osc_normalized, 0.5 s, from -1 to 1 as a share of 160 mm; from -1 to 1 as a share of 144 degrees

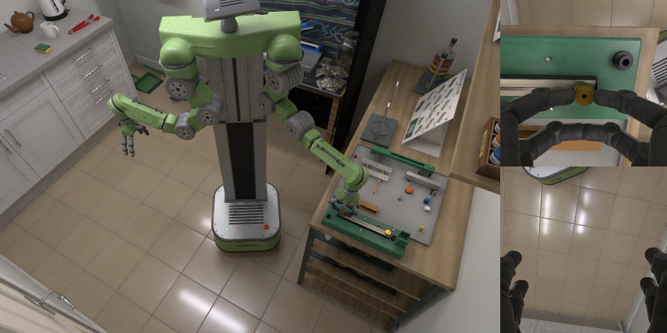R 21 -514 143, 0 0 -100, 95 -31 0, 126, tips 18 -74 147, 18 74 147, -18 74 147, -18 -74 147. L 404 450 79, 0 0 -100, -52 -86 0, 16, tips 18 16 131, 18 -16 131, -18 -6 126, -18 6 126. Base. Camera 1136 77 1341, -62 -2 -79, 2 100 -4

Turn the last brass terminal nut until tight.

[0.001, -0.002, -0.001, 0.000, 0.000, 0.000, -1.00, 0.000, 0.000, 0.000, 0.000, 0.000, 0.000, 0.000, 0.000, 0.000, 0.000, 0.000, 0.000, 0.108, 0.040, -0.001, 0.002, -0.002, -0.440, 0.99, 0.002, 0.048, 0.030, 0.000, -0.068, 0.042, 0.000, -0.066, 0.038, 0.000, 0.063, 0.033, 0.000, 0.000, 0.000]
